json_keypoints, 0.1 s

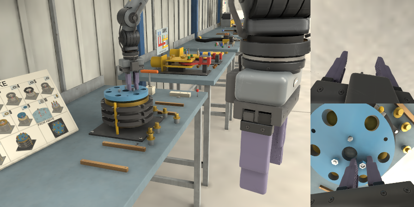R 29 -629 186, 0 0 -100, -91 42 0, 22. L 599 129 331, 0 0 -100, -100 -9 0, 64. Base. Camera 927 234 523, -73 -60 -32, -63 78 -3
{"right": {"points": [29.7, -629.2, 306.4, 48.3, -637.9, 186.3, 10.1, -620.3, 186.5]}, "left": {"points": [599.2, 129.5, 451.4, 557.6, 125.7, 331.4, 641.3, 133.1, 331.5]}, "base": [0.0, 0.0, 0.000]}

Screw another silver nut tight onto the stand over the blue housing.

{"right": {"points": [29.1, -628.2, 306.4, 49.7, -627.8, 186.3, 7.6, -628.8, 186.5]}, "left": {"points": [599.3, 129.4, 451.8, 557.8, 125.6, 331.7, 641.4, 133.0, 331.9]}}
